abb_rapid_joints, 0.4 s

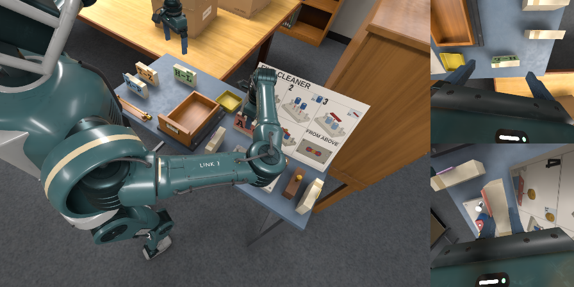R joints 81 32 -85 77 -98 90 -61, 545 -185 140, -1 -2 -100, 96 27 -2, 28. L joints 98 46 -92 86 96 -94 41, 519 257 244, 0 0 -100, 0 100 0, 110. Torso joints 470. Base. Camera 74 -459 771, 40 38 -83, 76 -65 7
T_ROB_R: MoveAbsJ [81.3,32.0,-84.7,76.8,-97.6,90.4,-61.2], vmax, fine, tool0;
T_ROB_R: g_MoveTo 27.9;
T_ROB_L: MoveAbsJ [98.4,45.6,-92.1,86.1,95.6,-94.3,40.7], vmax, fine, tool0;
T_ROB_L: g_MoveTo 110.0;
Set_torso [469.8];
Set_base [0.0,0.0,0.0];

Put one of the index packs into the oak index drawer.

T_ROB_R: MoveAbsJ [84.6,26.3,-84.2,84.9,-93.8,99.0,-47.2], vmax, fine, tool0;
T_ROB_R: g_MoveTo 1.5;
T_ROB_L: MoveAbsJ [98.4,45.6,-92.1,86.0,95.6,-94.3,40.5], vmax, fine, tool0;
Set_base [0.0,-0.2,0.0];
